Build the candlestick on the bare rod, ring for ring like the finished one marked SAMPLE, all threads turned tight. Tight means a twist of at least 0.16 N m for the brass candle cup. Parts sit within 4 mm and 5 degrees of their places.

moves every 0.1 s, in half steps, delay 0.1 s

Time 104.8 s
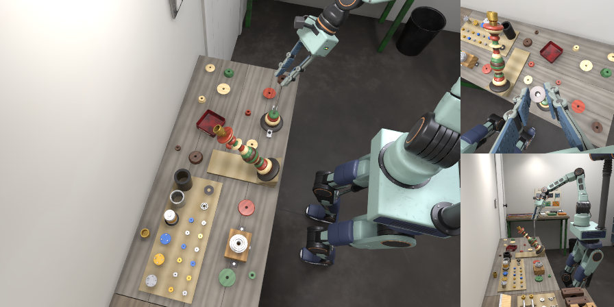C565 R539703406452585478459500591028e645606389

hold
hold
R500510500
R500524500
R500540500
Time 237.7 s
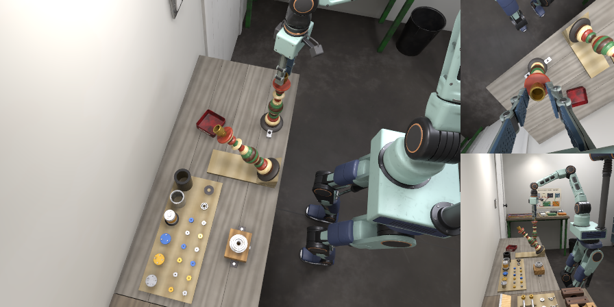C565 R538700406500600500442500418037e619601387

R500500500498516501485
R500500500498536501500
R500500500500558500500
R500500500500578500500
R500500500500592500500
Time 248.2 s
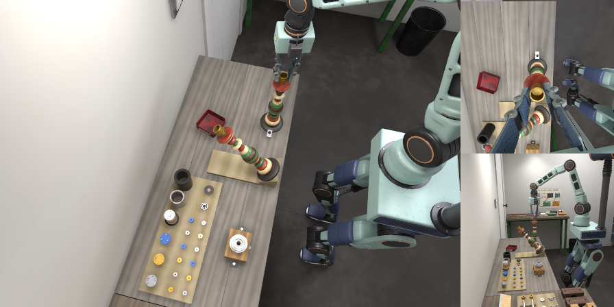C565 R538701405499600500600501503027e603590361

R501498502502608499500
R501498502500610500500
R501498502500604500500
R501498502500572500500
R501498502500538500500
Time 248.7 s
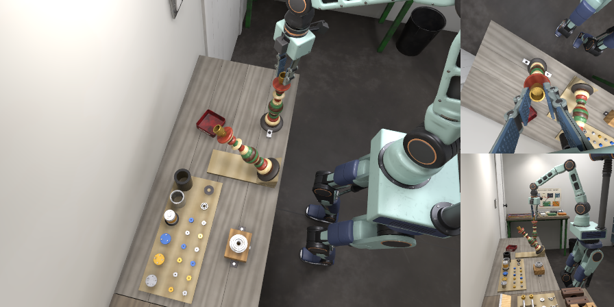C565 R538701405499600500546501411027e601590359

R501498502500524500500
R501498502500520500500
R501498502500518500500
R501498502500514500511
R501498502500486500500
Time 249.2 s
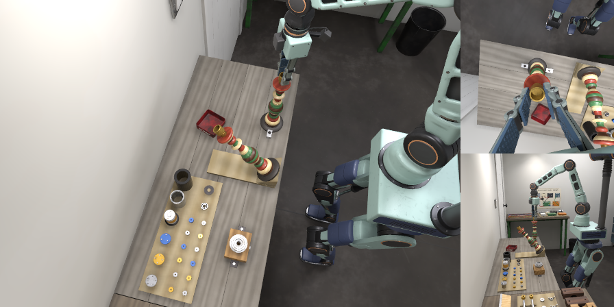C565 R538701405499600500522500402027e600590358

R500498500500454500500
R499500498500424500500
R499500498500402500500
R500500500500396500500
R500502500500394500500e510502515
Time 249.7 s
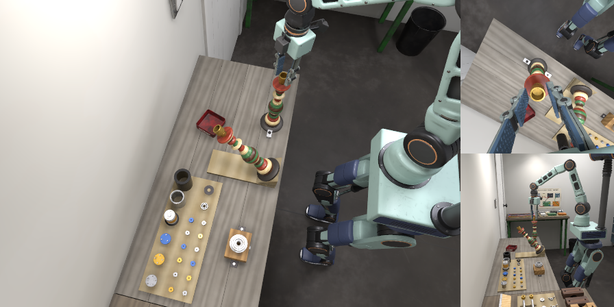C565 R538700406499600500565501424038e601590359

R500502500500392500500
R503500500500394500500
R502498499500394500500
R499500498500394500500
R498500501500394500500
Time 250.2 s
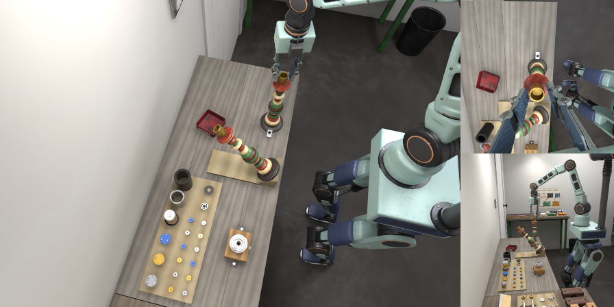C565 R538700406499600500599501515038e603590362

R500500500500394500500e512504516
R500500500500394500500
R500500500500394500500
R500500500500392500500
R500500500500394500500
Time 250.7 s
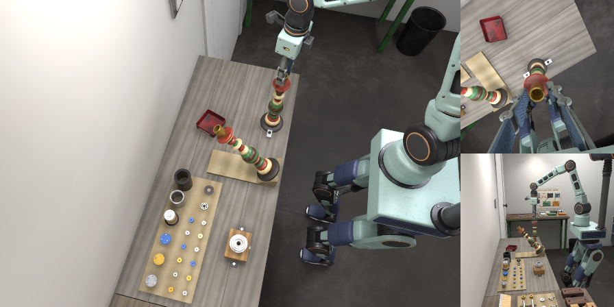C565 R538700406499600500540500592038e606591365

R500500500500396500500
R500500500500394500500e516506520
R500500500500394500500
R501500502500392500500
R500500500500394500500
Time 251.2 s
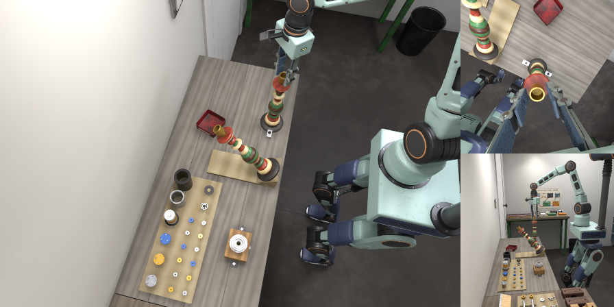C565 R538700406500600500444500583038e609593370

R500502500500394500500e518508526
R500500500500394500500
R500500500500394500500
R499500498500394500500
R500500500500394500500e525520539
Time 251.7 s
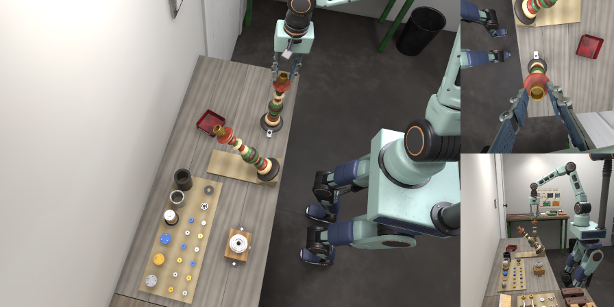C565 R538700406500600500400500496038e613595377

R500500500498392501500
R500500500498398501500
R500500500500414500500
R500502500500436500500
R500502500500466500500
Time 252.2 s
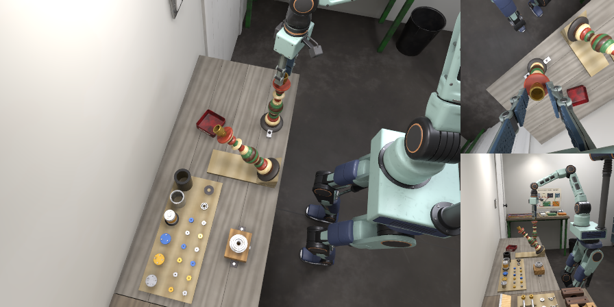C565 R538700406499600500445500416038e619601387

R500500500
hold
hold
R500502500500516500484
R500502500500536500500
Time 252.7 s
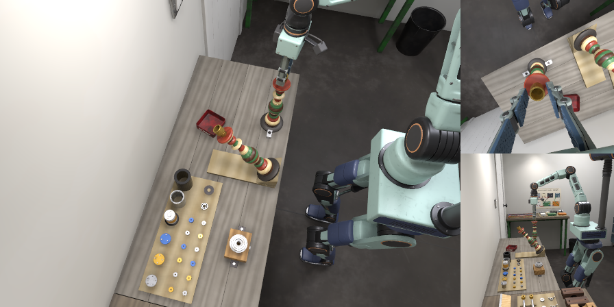C565 R538700406499600500459500409038e620602389

R500500500500558500500
R500500500500574500500
R500500500500588500500
R500500500500598500500
R500498500500600500500
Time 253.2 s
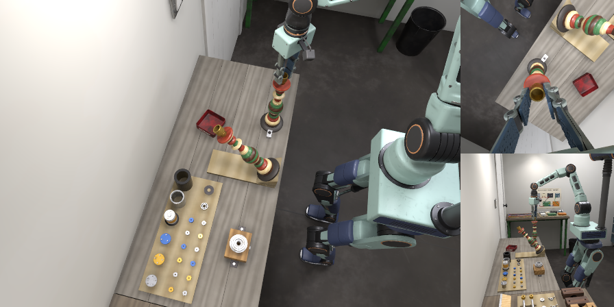C565 R538701406499600500415499447027e616598382

R500498500500600500500
R500498500502602499500e483488472
R500498500502602499500
R500498500500600500500
R500498500500602500500
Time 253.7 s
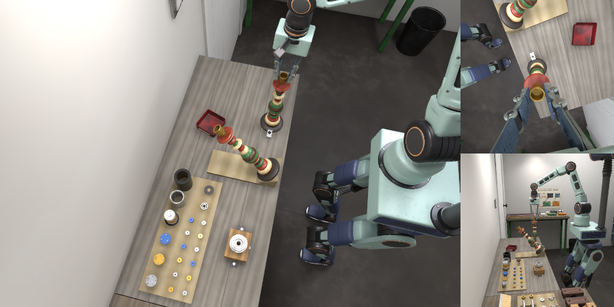C565 R538701406499600500408499539027e611594373

R500498500500602500500
R500498500500602500500
R500498500500600500500
R500498500499600498500
R500498500499602498500e492498493
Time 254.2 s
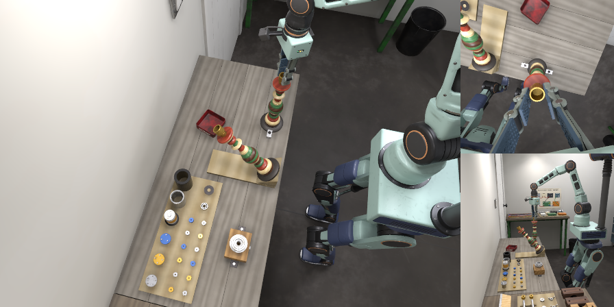C565 R538701405499600500471499596027e607592367

R500498500500604500500
R500498500500602500500
R500498500500596500500
R501498502500574500500
R501498502500548500500
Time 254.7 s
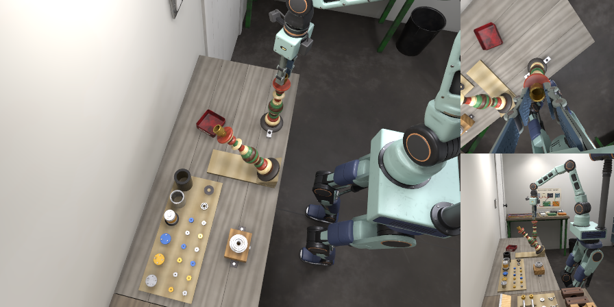C565 R538701405500600500569500573027e605591364

R501498502500536500500
R501498502500534500500
R501498502500534500500
R501498502500538500500
R501498502500560500500
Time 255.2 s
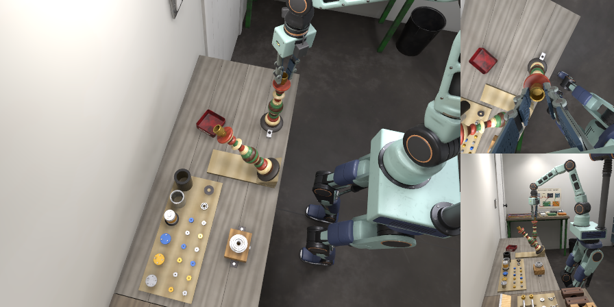C565 R538701405499600500590501544027e603591363

R501498502500586500500
R501498502502600499500
R501498502502602499500e498500494
R501498502500602500500
R501498502500602500500
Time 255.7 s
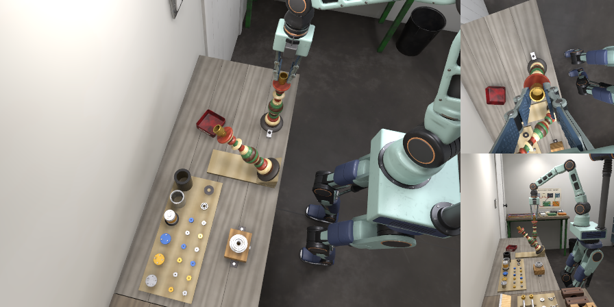C565 R538701405499600500594501465027e602590360

R501498502502604499500
R501498502502600499500
R501498502500582500500
R501498502500556500511
R501498502500510500500
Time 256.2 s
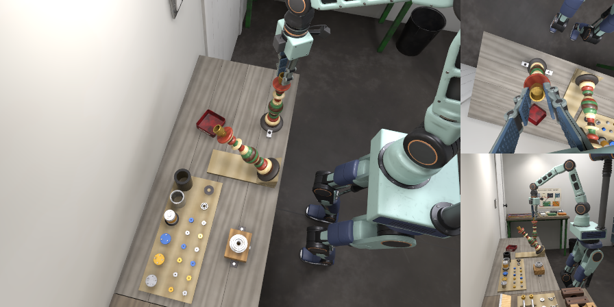C565 R538701405499600500530500405027e600590358

R501498502500462500500
R501498502500424500500
R501498502500402500500
R501498502500390500500e510500513
R500500500500390500500
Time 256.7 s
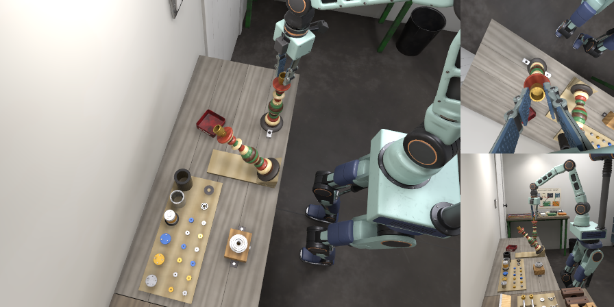C565 R538701406499600500564501423031e601590359

R499500498500392500500
R500500497500394500500
R502500499500396500500
R500500500500394500500e511502514
R500500500500394500500
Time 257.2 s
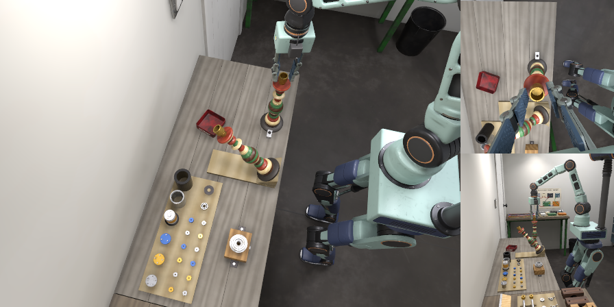C565 R538700406499600500599501514038e603590361

R500500500500392500500
R499500498500392500500
R500500500500394500500
R500500500500394500500e512504519
R500500500500394500500
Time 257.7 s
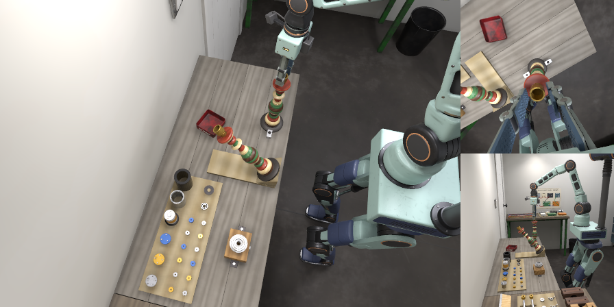C565 R538700406499600500540500592038e605591365

R500500500500394500500
R500500500500394500500
R500502500500394500500
R500500500500394500500
R500500500500396500500e517510525
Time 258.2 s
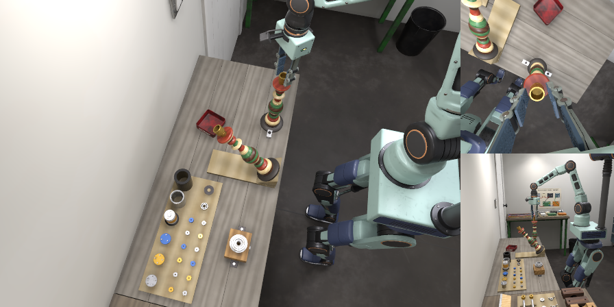C565 R538701406499600500443499582038e609592369

R500500500500394500500
R500500500500394500500
R499500498500394500500
R500500500500396500500e521516537
R501500502500392500500
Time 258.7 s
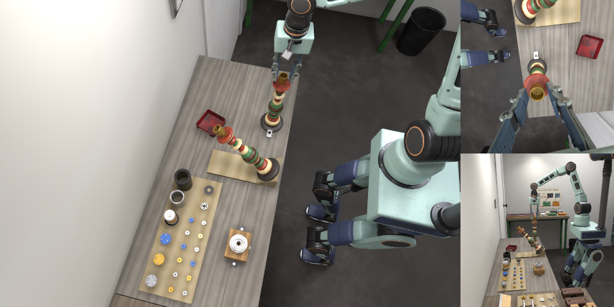C565 R538700405500600500400500497038e613595376

R501500502498394501500
R499500498500398500500
R497500500500414500500
R500502500500436500500
R501500502500466500500
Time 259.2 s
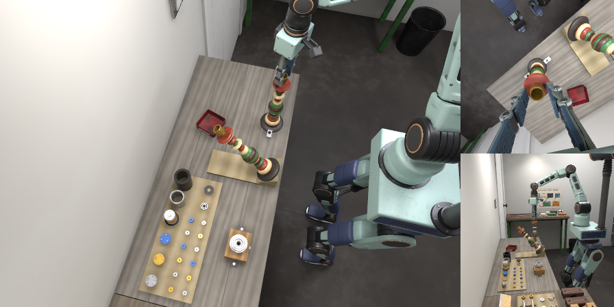C565 R538700406499600500439500421038e618601386

R500500500
hold
R499500498500500500500
R500500500500502500484
R500500500500516500500
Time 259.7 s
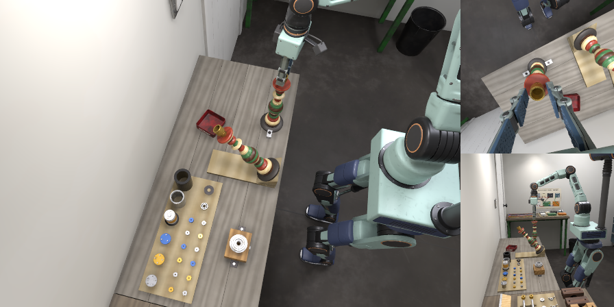C565 R538700406499600500458500409038e619602388

R500502500500534500500
R500502500500556500500
R500502500500576500500
R500502500500590500500
R500502500500596500500
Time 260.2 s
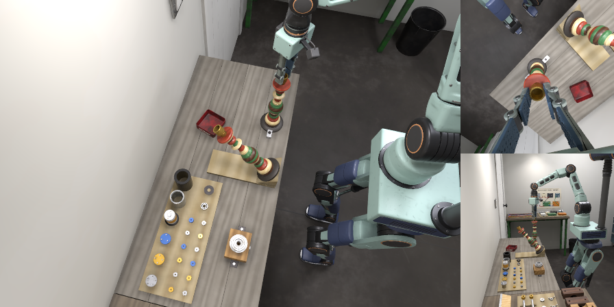C565 R538701406499600500425500434027e617599383

R500502500500602500500
R500502500500602500500e483488472
R500500500499602498500
R500500500499602498500
R500500500502602499500
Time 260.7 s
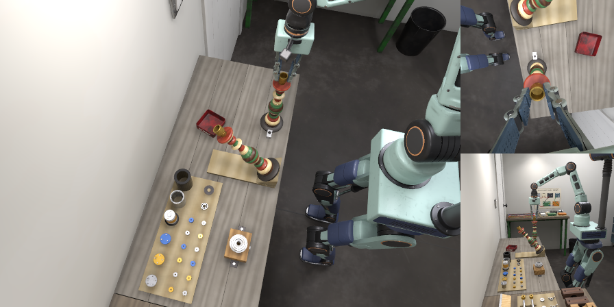C565 R538701406499600500402499522027e612594375

R500500500502602499500
R500500500500602500500
R500500500500598500500
R500500500500574500500
R498500501500548500500
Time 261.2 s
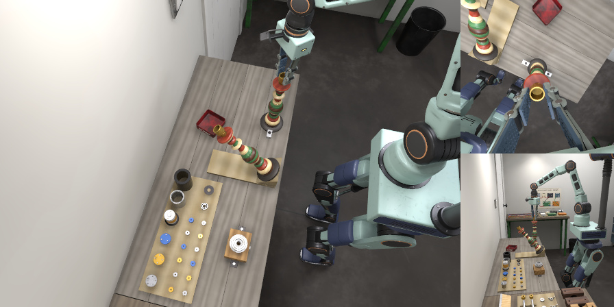C565 R538701406499600500462499592027e608592368

R498500501500536500500
R498500501500534500500e500500503
R498500501500532500500
R498500501500538500500
R498500501500562500500
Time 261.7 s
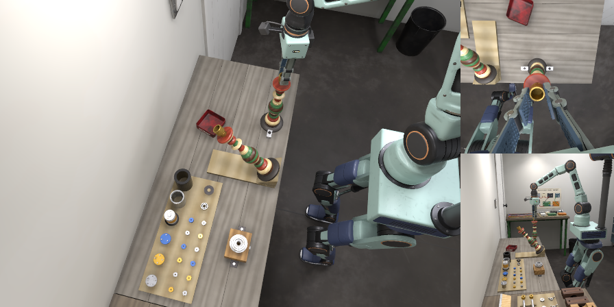C565 R538701405499600500496500600027e607591367

R498500501500588500500
R498500501500598500500
R498500501500598500500
R500500503500574500500
R500500503500548500500
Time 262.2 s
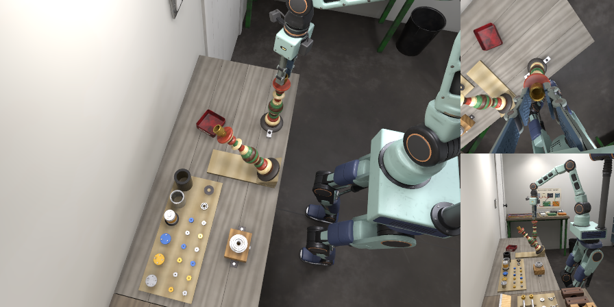C565 R538701405500600500569500572027e604591364

R500500503500536500500
R500500503501534502500
R500500503501534502500
R500500503500538500500
R500500503500562500500
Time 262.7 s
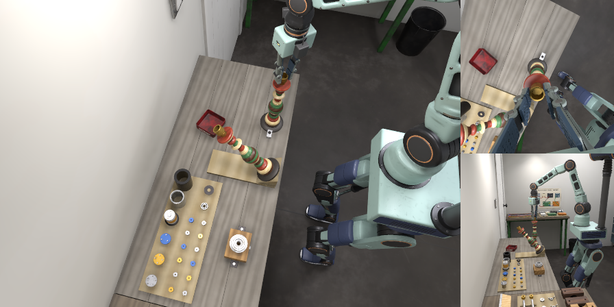C565 R538701405499600500591501540027e603590362

R500500503500588500500e499500496
R500500503502598499500
R501500502502596499500
R501500502500574500500
R501500502500550500500
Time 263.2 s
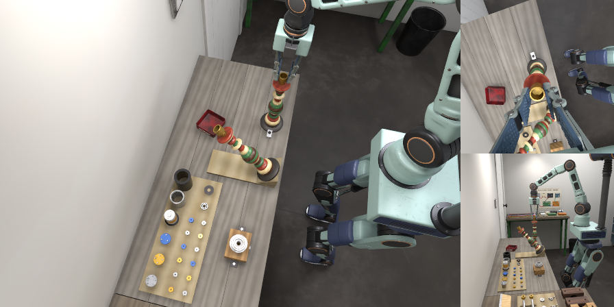C565 R538701405499600500594500466027e602590360

R501500502500536500500
R501500502502534499500
R501500502502534499500
R501500502500538500500
R501500502500562500500
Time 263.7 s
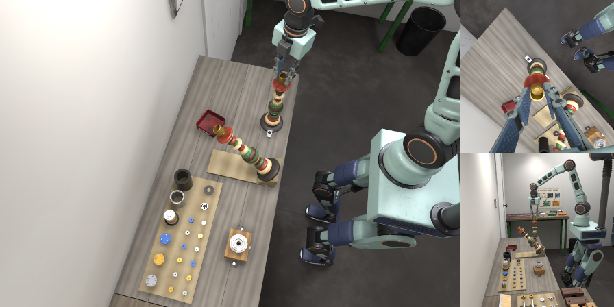C565 R538701405499600500573500432027e601590359

R501500502500584500500
R501500502502580499500
R501500502502558499511
R501500502500526500500
R501500502500496500500
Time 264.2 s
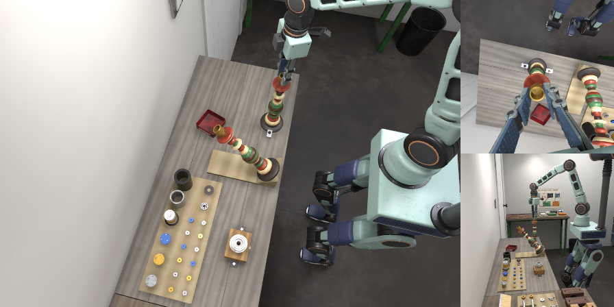C565 R538701405499600500520500402027e600590358

R500500500500482500500
R499500498500480500500
R500500500500480500500e506500508
R500500500500474500500
R500500500500446500500
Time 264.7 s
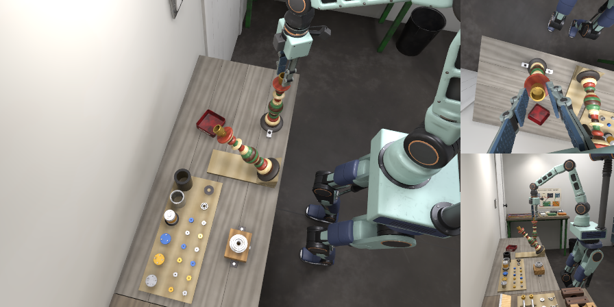C565 R538701406499600500531500405038e600590358

R500500500500412500500
R500500500500396500500
R500500500500396500500
R499500498500396500500
R500500500500394500500
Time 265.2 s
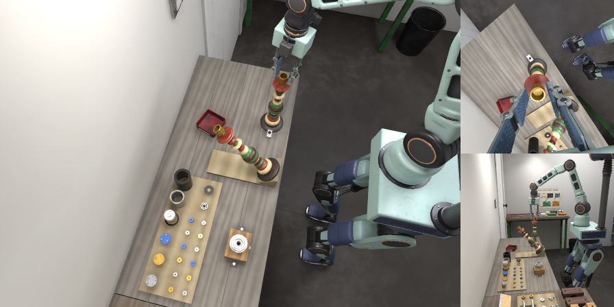C565 R538701406499600500588501453038e601590360

R500500500500396500500e513502513
R500500500500396500500
R501500502500396500500
R500500500500396500500
R500500500500394500500
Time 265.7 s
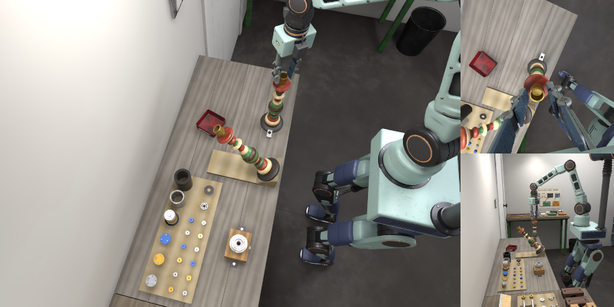C565 R538701406499600500587500549038e604591363

R502500499500394500500
R500500500500396500500
R500500500500396500500e513504520
R500500500500396500500
R500500500500396500500
